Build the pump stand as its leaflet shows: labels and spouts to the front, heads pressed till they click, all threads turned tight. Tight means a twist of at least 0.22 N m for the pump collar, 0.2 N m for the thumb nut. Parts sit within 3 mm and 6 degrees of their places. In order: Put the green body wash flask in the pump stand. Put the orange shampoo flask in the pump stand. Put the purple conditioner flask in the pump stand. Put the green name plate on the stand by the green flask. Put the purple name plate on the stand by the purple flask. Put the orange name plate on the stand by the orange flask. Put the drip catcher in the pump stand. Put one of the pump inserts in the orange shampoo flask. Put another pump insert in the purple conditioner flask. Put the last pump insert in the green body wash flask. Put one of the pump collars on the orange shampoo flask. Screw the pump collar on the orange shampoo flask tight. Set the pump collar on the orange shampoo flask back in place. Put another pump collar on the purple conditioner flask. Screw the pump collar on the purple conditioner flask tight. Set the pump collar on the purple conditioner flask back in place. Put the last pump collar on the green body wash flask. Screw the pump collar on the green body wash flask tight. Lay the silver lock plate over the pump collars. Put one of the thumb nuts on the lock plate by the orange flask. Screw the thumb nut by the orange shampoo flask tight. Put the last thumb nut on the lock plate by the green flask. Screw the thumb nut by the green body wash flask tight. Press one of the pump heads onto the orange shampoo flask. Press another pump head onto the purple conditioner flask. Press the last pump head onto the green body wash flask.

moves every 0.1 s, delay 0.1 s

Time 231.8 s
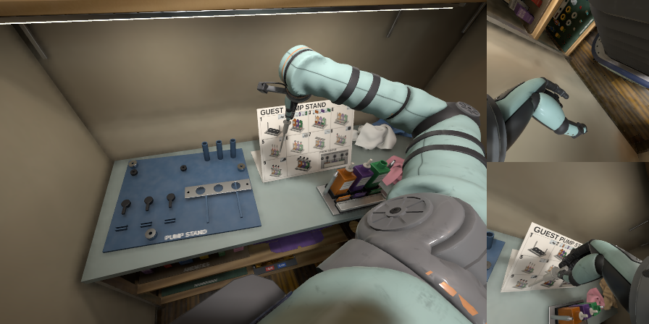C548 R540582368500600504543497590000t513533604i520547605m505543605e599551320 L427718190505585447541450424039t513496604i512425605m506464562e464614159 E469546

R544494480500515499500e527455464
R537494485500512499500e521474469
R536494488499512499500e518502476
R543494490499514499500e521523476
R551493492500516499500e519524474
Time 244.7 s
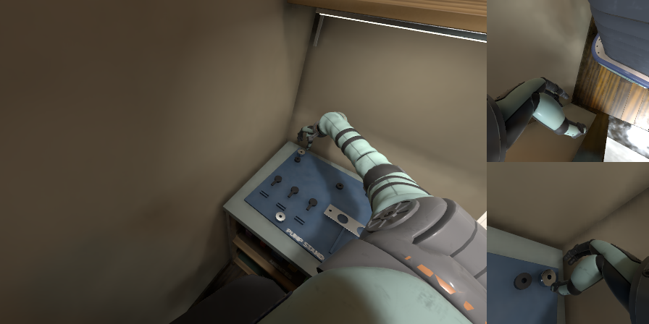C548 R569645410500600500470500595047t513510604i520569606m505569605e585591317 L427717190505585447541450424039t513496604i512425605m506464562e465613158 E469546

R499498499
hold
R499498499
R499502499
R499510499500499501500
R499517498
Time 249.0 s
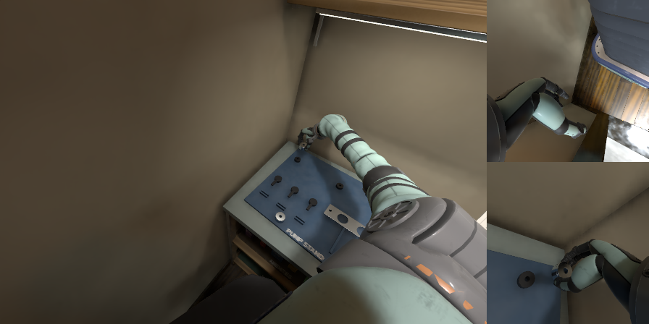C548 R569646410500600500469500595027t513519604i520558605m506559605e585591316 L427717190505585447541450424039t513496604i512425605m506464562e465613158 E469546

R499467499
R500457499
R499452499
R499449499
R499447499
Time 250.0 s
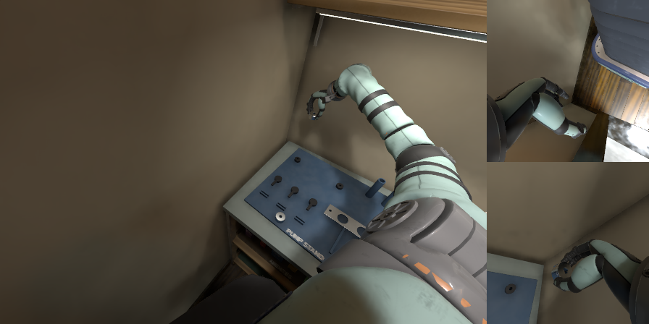C548 R567600405500600501461499592027t513519604i520558605m506559605e599574315 L427717190505585447541450424039t513496604i512425605m506464562e465613158 E469546

R483489455499477500500
R482496452499475500500
R481499453499475501500
R482500456499476501500e510509482
R486500464499481500500e506507487
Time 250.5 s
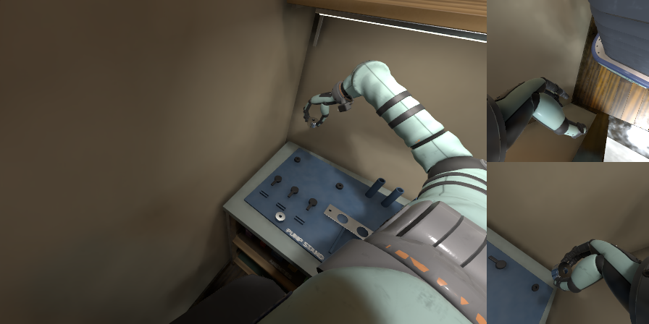C548 R558596381500600501426499567027t513519604i520558605m506559605e608575304 L427717190505585447541450424039t513496604i512425605m506464562e464614158 E469546

R490500474498486500500
R494500487
R497500496499498501500
hold
hold
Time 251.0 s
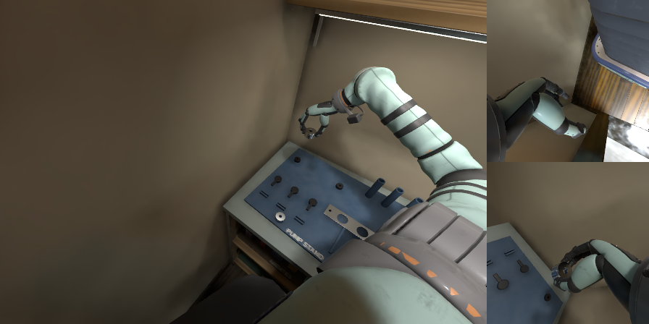C548 R554597371500600500416500554027t513519604i520558605m506559605e609576301 L427717190505585447541450424039t513496604i512425605m506464562e464614159 E469546

hold
hold
B500500498
B499499492
B498498484
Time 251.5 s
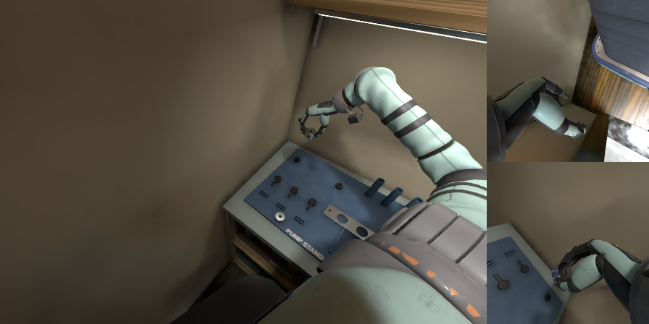C548 R554597371500600500416500554027t513519604i520558605m506559605e609576301 L427717190505585447541450424039t513496604i512425605m506464562e465614158 E469546

B498497475
B497497467
B496496459
B496495451
Rt503517496m499493498 B495494444
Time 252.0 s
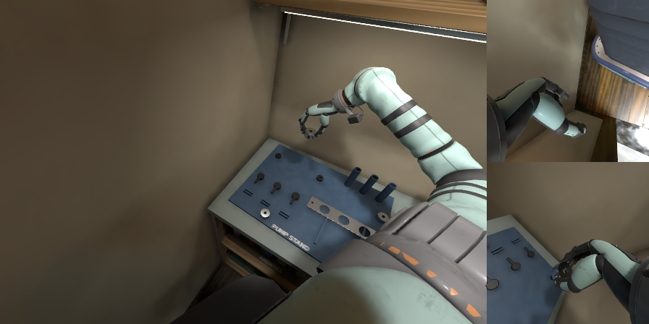C548 R554597371500600500416500554027t513519604i520558605m506559605e609576301 L427717190505585447541450424039t513496604i512425605m506464562e465614159 E469546

B494494438
B494494433
B494493428
B493492424
B492492422
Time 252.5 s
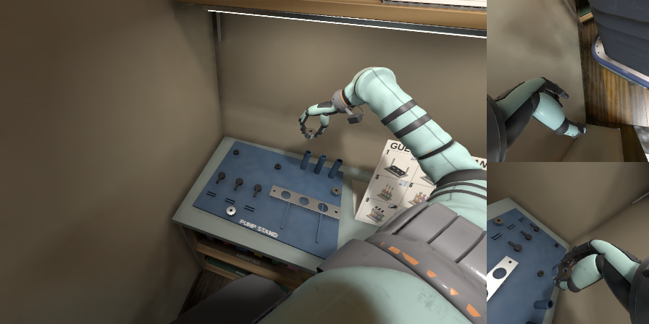C548 R554597371500600500416500554027t514519604i520558606m505559605e609576301 L427717190505585447541450424039t513496604i512425605m506464562e465614158 E469546

B492492420
B493492419
B493493418
Rt501516496 B492493419
B492492422
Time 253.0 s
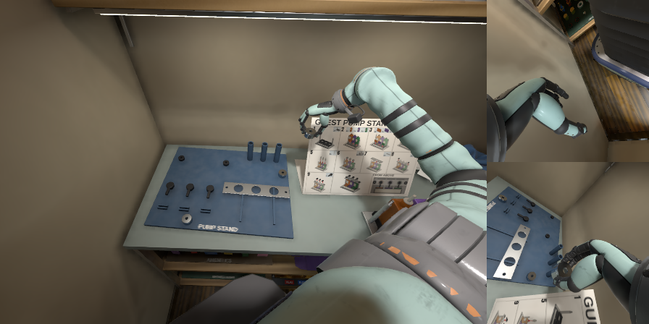C548 R554597371500600500416500554027t514519604i520558606m505559605e609576301 L427717190505585447541450424039t513496604i512425605m506464562e464614158 E469546

B493492425
B494493428
B494494432
B494494438
B495494445
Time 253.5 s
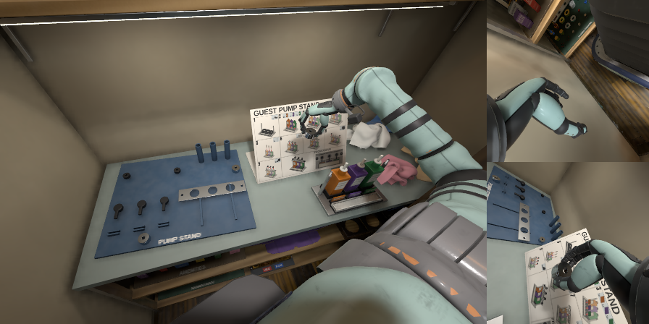C548 R554597371500600500416500554027t514519604i520558606m505559605e609576301 L427717190505585447541450424039t513496604i512425605m506464562e464614158 E469546

Rt500516496 B496495451
B496496458
B497497466
B498497475
B498498484
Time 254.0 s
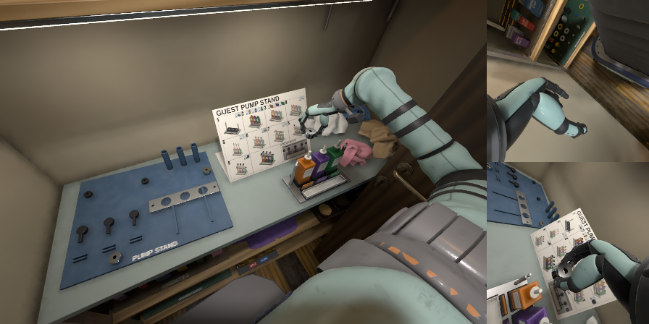C548 R554597371500600500416500554027t513519604i520558605m505559605e609576302 L427717190505585447541450424039t513496604i512425605m506464562e464614159 E469546

B499499492
hold
hold
R498500501500495500500
R499501500500490500500
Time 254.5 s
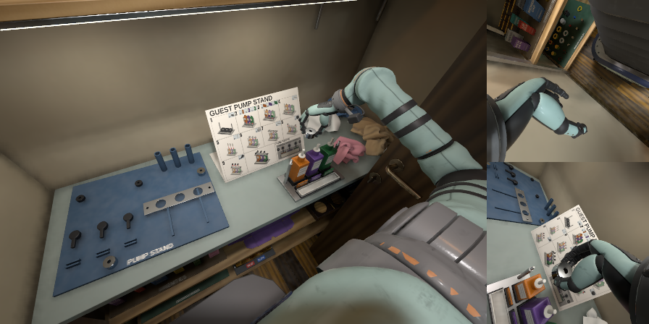C548 R554597372500600500414500552027t513519604i520558605m505559605e609576302 L427717190505585447541450424039t513496604i512425605m506464562e464614159 E469546

R500502500500483500500
R500503501500477500500
R499504502500474500500
R499504502500473499500
R499504501500472499500
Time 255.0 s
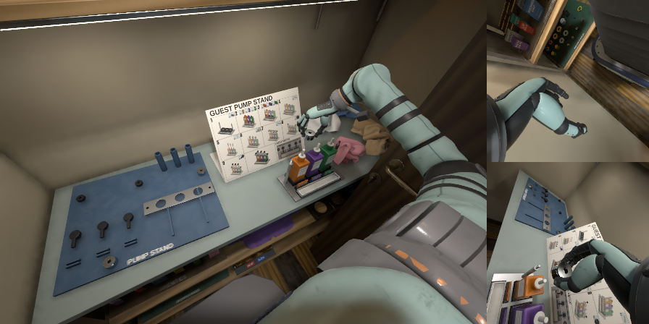C548 R555600372500600500401500512027t513519604i520558605m505559605e604575308 L427717190505585447541450424039t513496604i512425605m506464562e464614158 E469546

R499504501500472500500e485498519
R499505501500472500500e484498519
R499507501500474499500e485497517
R499513500500479499500
R499518500500484500500
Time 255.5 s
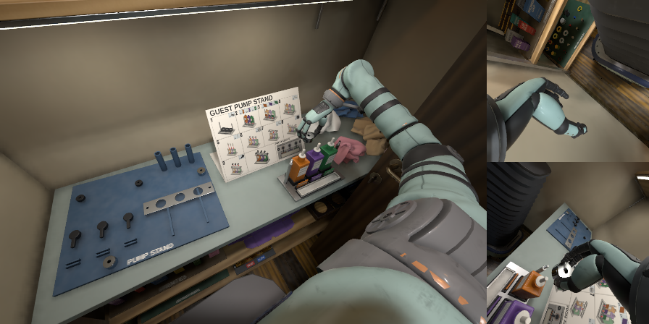C548 R555605373500600500407500463027t513519604i520558605m505559605e597574317 L427717190505585447541450424039t513496604i512425605m506464562e465613158 E469546

R499518500500491500500
R500515499500496499500
R499509499
R499503499
R499500499
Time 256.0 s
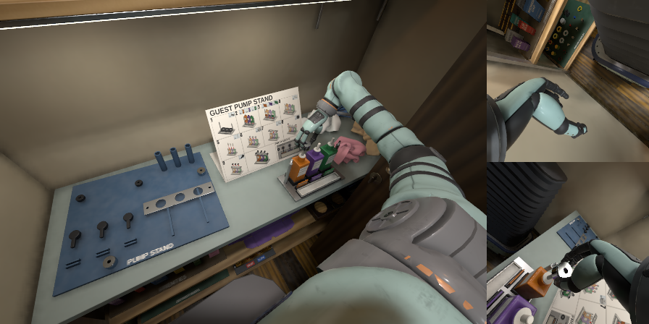C548 R555612373500600500411500454027t513519604i520558605m505559605e594578318 L427717190505585447541450424039t513496604i512425605m506464562e465613158 E469546

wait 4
R500499500
hold
hold
hold
R500500499500491500500
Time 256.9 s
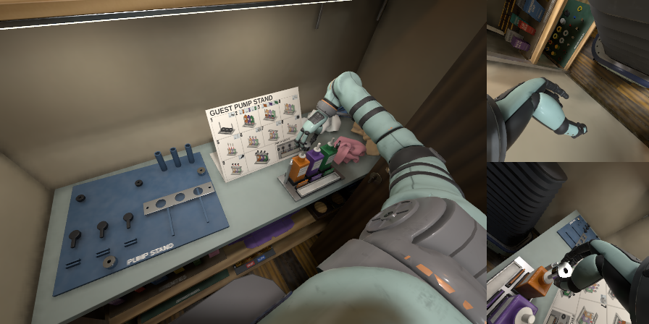C548 R555612373500600500411500455027t513519604i520558605m505559605e594578318 L427717190505585447541450424039t513496604i512425605m506464562e465613158 E469546

R500502499500482500500
R500503500501479500500
R499503500501478500500
R499503499500477500500e490487512
R500503499500478500500i498490497
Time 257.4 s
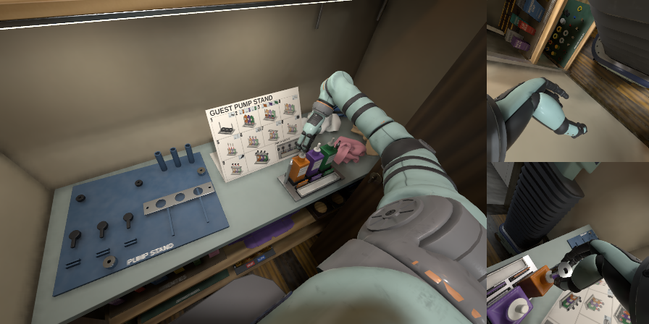C548 R555614373500600500432500427027t513519604i520558605m505559605e588574324 L427717190505585447541450424039t513496604i512425605m506464562e465613158 E469546

R501506500500485500500e493492507
R500510499500493500500e496499504
R500510499e498503500
R500511499e499504499
R500511499
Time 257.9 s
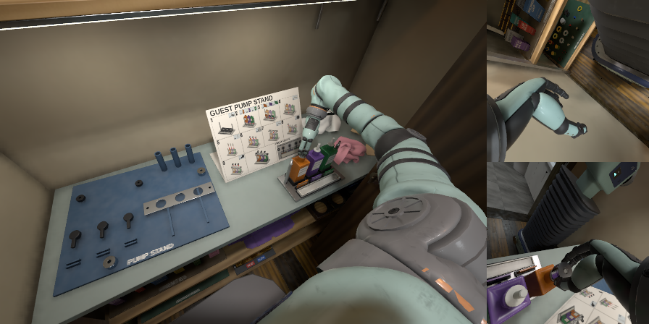C548 R556620373499600500447500415027t513519604i519558605m505559605e586573326 L427717190505585447541450424039t513496604i512425605m506464562e465614158 E469546

R500510499
hold
R499500499
hold
hold
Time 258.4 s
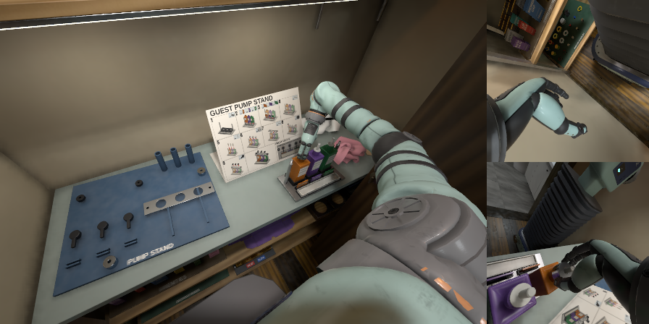C548 R556623373499600500447500416026t512519604i519557605m505559605e586575326 L427717190505585447541450424039t513496604i512425605m506464562e465614159 E469546

R500500500500518500500
R499500500500537500500
R500500499500547500500
R500500498500552500500
R500500499500554500500e534507462
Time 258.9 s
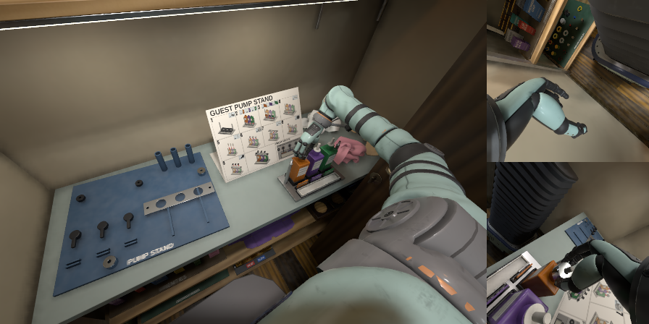C548 R556624373500600500406500465026t511519604i519557605m505559605e597577315 L427717190505585447541450424039t513496604i512425605m506464562e465614159 E469546

R500500499500554501500
R500500499501554501500
R499500499501555500500
R499501499500554501500e520487475
R499501499500554501500e513490483
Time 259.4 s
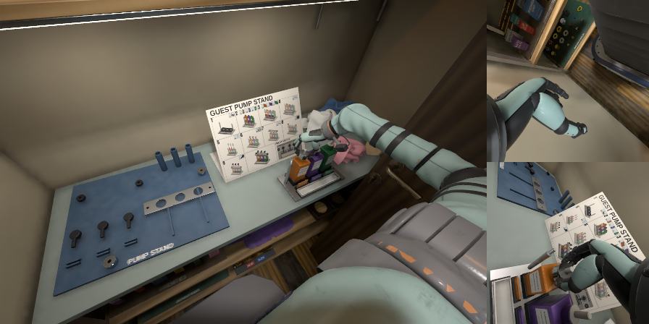C548 R556624373501600500421501562026t511519604i520557605m505559605e612574299 L427717190505585447541450424039t513496604i512425605m506464562e465614159 E469546

R498501499500554500500
R498501500501554500500
R498501501501554501500e488523506
R499501501501555501500
R499501501500555500500
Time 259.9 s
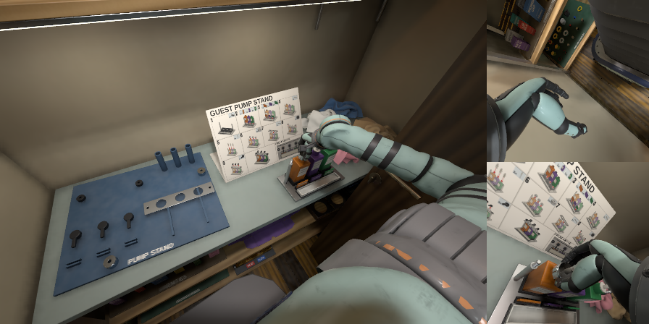C548 R555624373499600500511500599026t511519604i520557605m505559605e609580300 L427718190505585447541450424039t513496604i512425605m506464562e464614159 E469546

R498501501500554499500
R498500501500549499500
R498500501500541499500
R498500500500524499500t504516496i499492498
R499500500
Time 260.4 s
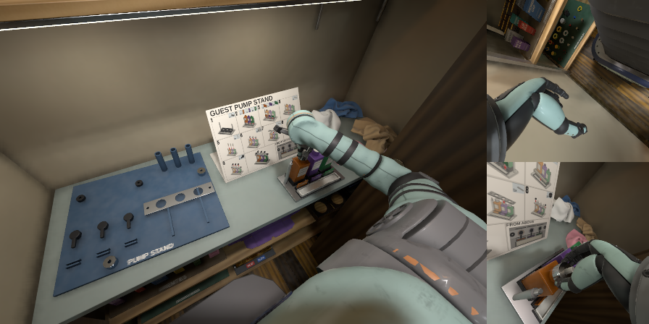C548 R555624373499600501578500563026t512519604i520557605m505559605e594590310 L428717190505585447541450424039t513496604i512425605m506464562e465614158 E469546

hold
hold
Rt502512497i499493499m500495499
R499500499500499500500t501504500i500498500m500498500
R499500499500496500500t500499500i500501500m500501500
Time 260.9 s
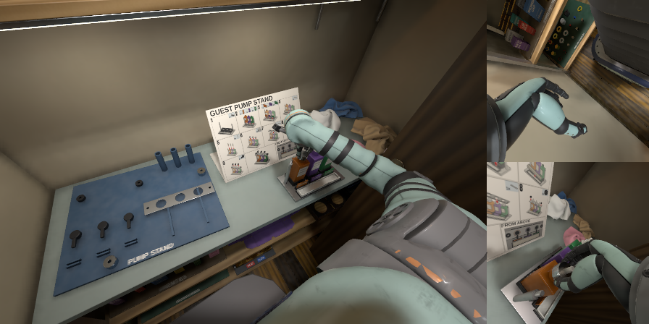C548 R555624373500600501578500563027t513519604i520558606m505559605e594590311 L427718190505585447541450424039t513496604i512425605m506464562e465614159 E469546

R500500499500491500500t500499500
R500500499499479500500t500498500i500501500m500502500
R500499499499465500500t500498500i500502500m500502500
R500498499500454501500t500495500i500506500m500505500
R500498499501449501500i500506500
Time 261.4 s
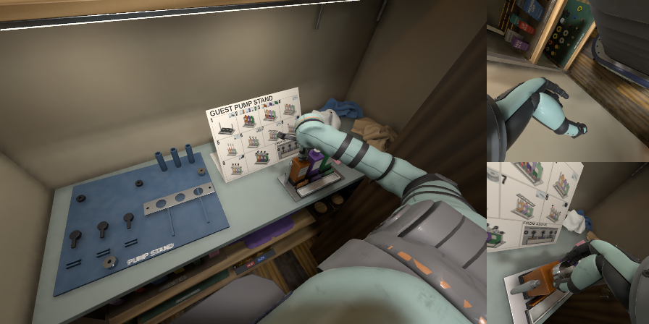C548 R555625373500600499539501592035t513515605i520562605m505563605e604584303 L427717190505585447541450424039t513496604i512425605m506464562e465614158 E469546

R500498499501447500500t500497500
R499497500501447500500t500499500
R499498500500447501500
R499498501500447501500e506482500
R499497502501447501500
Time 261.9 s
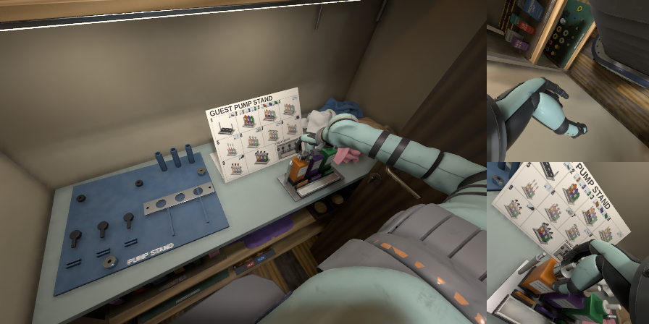C548 R556625373501600499443501582041t513512605i520566605m505566605e613571297 L427717190505585447541450424039t513496604i512425605m506464562e464614159 E469546

R499497502500447501500
R499497501500447501500e483516519
R498497500500447501500
R497497500499447501500
R497497500499447500500
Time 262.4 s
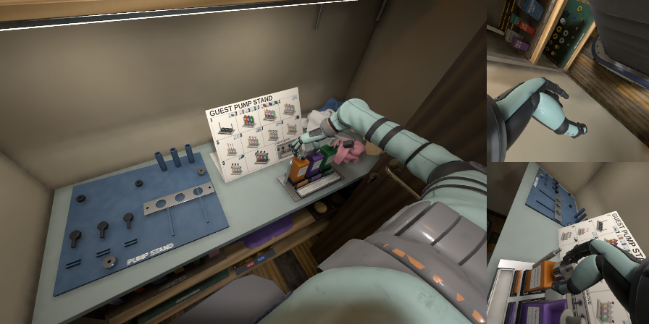C548 R556624373500600501400500497041t513512605i520566605m505566605e603576309 L427717190505585447541450424039t513496604i512425605m506464562e464614159 E469546

R498497500500447500500
R498497500500448500500
R499497499500452499500
R499497500500459499500
R499498500500476499500
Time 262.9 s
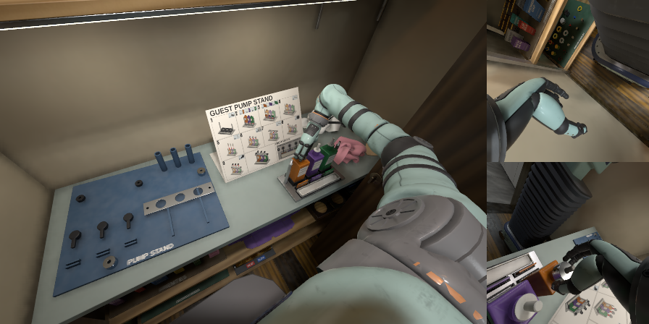C548 R556624373499600501441500419041t513512605i520566605m505566605e587574325 L427717190505585447541450424039t513496604i512425605m506464562e465614158 E469546

R499498499500492499500
hold
hold
hold
hold
Rt500506500i500495500m501495500
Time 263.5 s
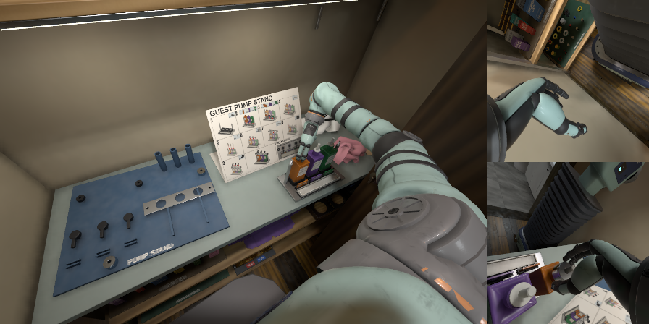C548 R556624373499600501447500415041t513512605i520566605m505566605e585574326 L427717190505585447541450424039t513496604i512425605m506464562e464614158 E469546

R499498499500501500500
Ri500495500m500495500
R499498499500501500500t500505500i500494500m500495500
R499498499500502499500t500501500i500494500m500495500
R500498500500502499500t500499500i500497500m500501500
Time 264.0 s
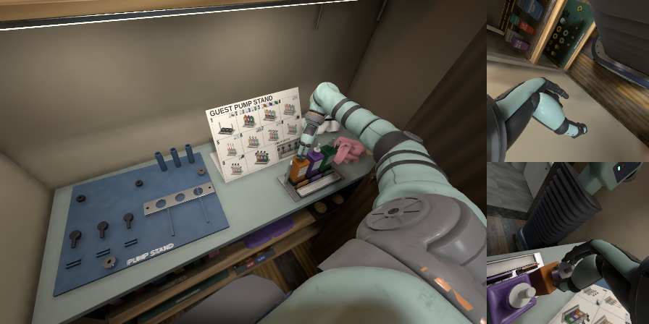C548 R555624373500600500445500417029t513517605i520559606m506559606e586574326 L427717190505585447541450424039t513496604i512425605m506464562e465614158 E469546

R500498500500505500500t500507499i500498499m500498499
R499499499500510500500t501515497i499496498m500496498
R499499499500523500500t501514497m500495498
R499498499500536500500i499494499m500494498
R500498499500545501500t502513497i499493499m499493498
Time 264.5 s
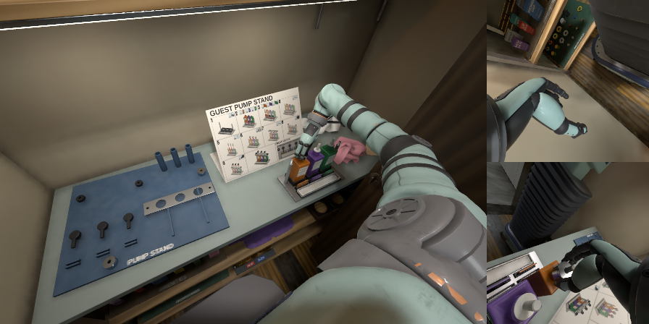C548 R556624373501600500420500440027t512519604i520559605m506560605e592575321 L427717190505585447541450424039t513496604i512425605m506464562e465614158 E469546

R500498499500550501500t502515497i499492499m499492498e533506466
R500498499500552500500t502516496i499491498m499491498
R499499499501553500500
R499499499501553501500t503516496
R500499499501552501500
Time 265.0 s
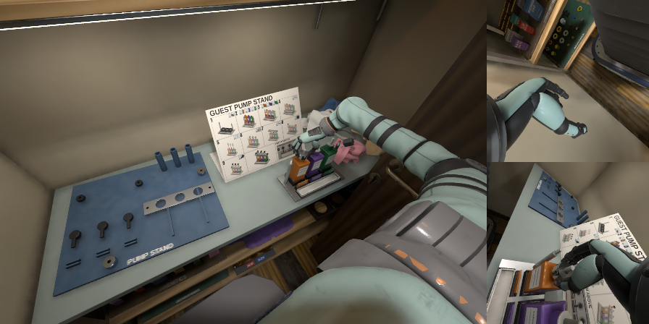C548 R555624373501600500405501533027t512519604i520558605m505559605e609574303 L427717190505585447541450424039t513496604i512425605m506464562e464614158 E469546

R500499500500552500500e518479481
R499499499500552500500
R498500499500552501500e504497494
R498500499501552501500
R499499500501553500500
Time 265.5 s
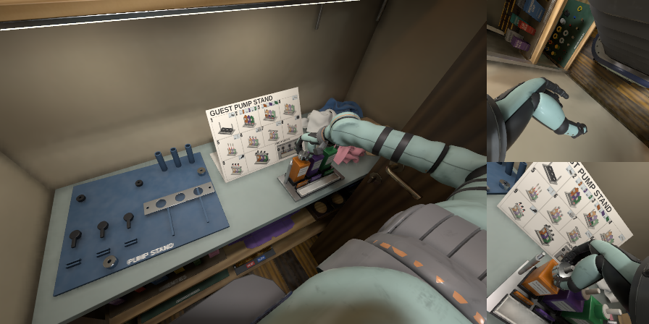C548 R556625373499600499474501597027t513519605i520558605m505558605e613570298 L427718190505585447541450424039t513496604i512425605m506464562e464614159 E469546

R499499501501553499500
R499499501500553499500
R499499500500552499500
R498499500500547499500
R498499500500540499500
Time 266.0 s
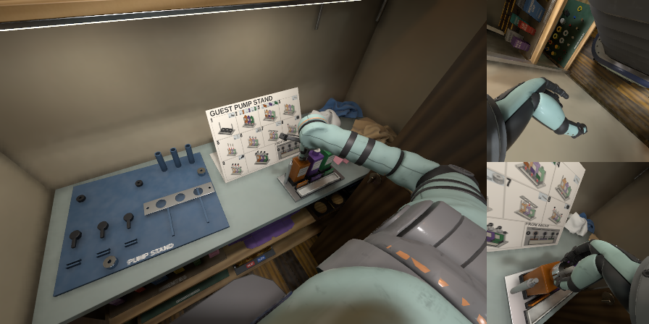C548 R556625373498600500564501577026t513519605i520558605m505558605e600582309 L427718190505585447541450424039t513496604i512425605m506464562e465614159 E469546

R499498500500524498500
hold
hold
R499498499500500500500
Rt500513497i499494498m501494498
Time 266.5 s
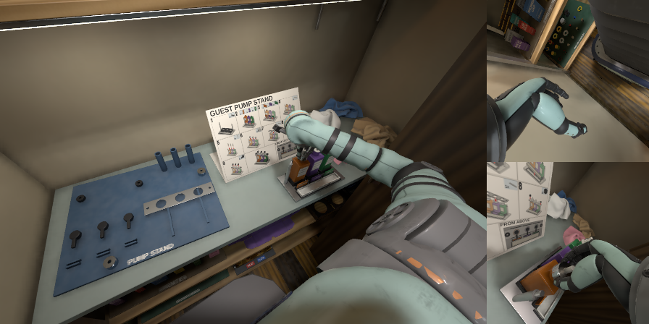C548 R556625373500600501579500562026t513519605i520558605m505558605e596584313 L427718190505585447541450424039t513496604i512425605m506464562e464614159 E469546

Rt500504499i500498499m500498499
R499499500500499500500t500499500i500501500m500501500
R499498500500496500500t500499500i500501500
R499498499500491500500t500499500i500502500m500502500
R500499499500478500500t500498500i500502500m500502500
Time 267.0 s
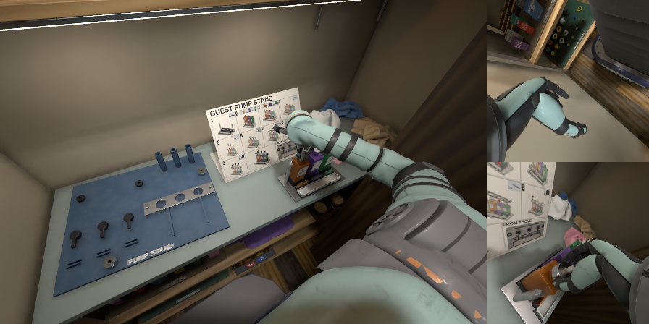C548 R555624373500600501574500567031t513517605i521560605m505560605e597584311 L427718190505585447541450424039t513496604i512425605m506464562e465614159 E469546

R500499499500464500500t500495500i500506500m500506500
R500498499500454500500i499506500
R500498499500449500500t500497500
R499498499501447500500
R499498500500447501500e519475483
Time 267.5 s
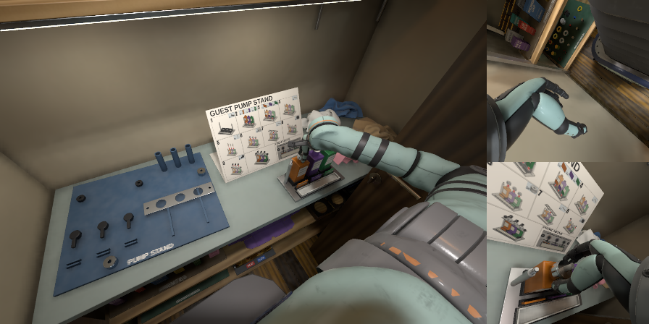C548 R555625373501600500500500600041t513512605i520566605m505566605e611573301 L427718190505585447541450424039t513496604i512425605m506464562e464614159 E469546

R499499500500448501500
R499498501500449501500e505480500
R500497502500449500500
R500497502501448501500
R499498501500447502500
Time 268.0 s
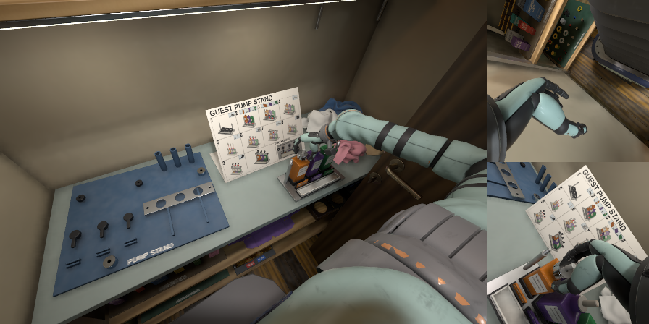C548 R556624373501600500417501556042t513512605i520566605m505566605e612568301 L427717190505585447541450424039t513496604i512425605m506464562e465614159 E469546

R498498500500447501500
R497498500500447501500
R497498499499447500500
R498498499499447500500
R499497500500447499500
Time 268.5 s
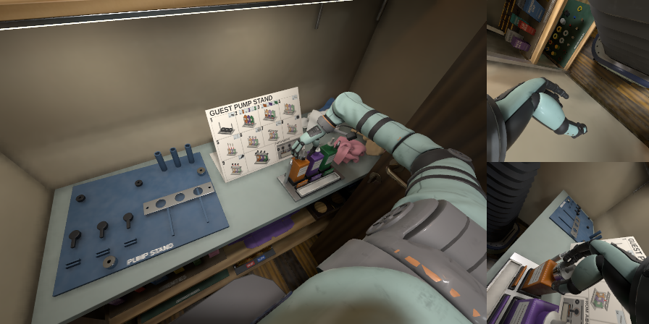C548 R556625373499600500408499461042t513512605i520566605m505566605e597575316 L427717190505585447541450424039t513496604i512425605m506464562e464613158 E469546

R499497500500451499500
R499498500500458499500
R499498500500474499500
hold
hold
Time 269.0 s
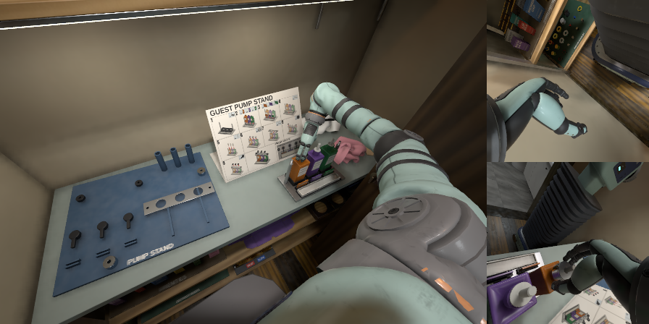C548 R556624373499600500447500415042t513512605i520566605m505566605e586573326 L428717190505585447541450424039t513496604i512425605m506464562e465613158 E469546

hold
hold
Rt500504500i500498500m501497500
R499498499500501500500t500506500i500495500m501495500
Rt500506500m500495500
